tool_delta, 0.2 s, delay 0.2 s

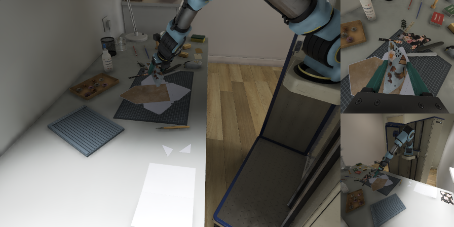R -66 473 932, -31 78 54, 88 1 48, 54. Camera 1298, 0 62 79, 100 0 0

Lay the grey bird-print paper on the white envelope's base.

R436461501514499482499
